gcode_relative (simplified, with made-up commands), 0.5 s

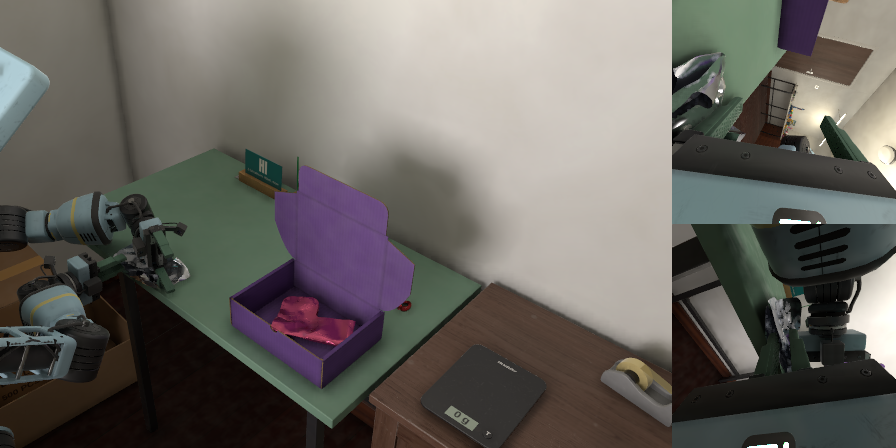R 466 228 24, 94 34 -6, 7 -3 100, 16. L 547 96 67, 6 -98 -19, 1 -19 98, 109. Base. Camera 279 -1079 1000, 42 71 -56, 87 -48 5

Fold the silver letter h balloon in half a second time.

T1 G91 G1 X-49.6 Y-17.9 Z-0.2 A0.9 B0.3 C0.0 S15.7
T2 G91 G1 X1.5 Y0.2 Z8.0 A2.9 B0.6 C0.7 S109.8
